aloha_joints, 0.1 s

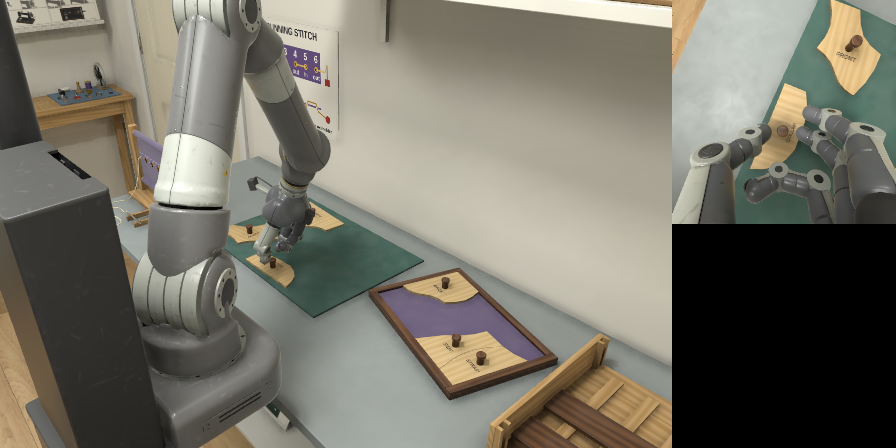R joints -33 22 -5 123 26 44 -33, 416 298 60, -12 33 -94, 94 33 0, 32, tips 0 -29 176, 30 33 178, 0 26 178, -30 -25 119. Torso joints 690. Camera -224 -632 733, 59 65 -48, 74 -67 -1
[-0.576, 0.390, -0.096, 2.145, 0.456, 0.771, -0.584, 0.21, 0.000, -0.029, 0.176, 0.030, 0.033, 0.178, 0.000, 0.026, 0.178, -0.030, -0.025, 0.119, 0.690]

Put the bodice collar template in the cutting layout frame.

[-0.564, 0.413, -0.084, 2.152, 0.486, 0.741, -0.604, 0.21, 0.000, -0.029, 0.176, 0.030, 0.033, 0.178, 0.000, 0.026, 0.178, -0.030, -0.026, 0.118, 0.690]
